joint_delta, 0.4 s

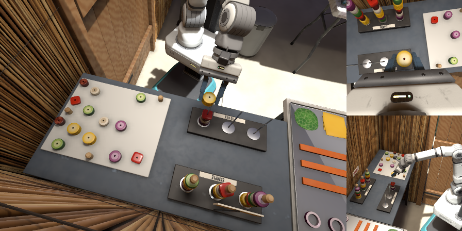R joints -41 10 98 -17 42 -151, 528 349 187, 50 18 -85, 35 -94 1, 41. Torso joints 348. Camera 857 415 665, -39 -22 -89, -60 80 6

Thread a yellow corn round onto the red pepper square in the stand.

R487508497509492491498
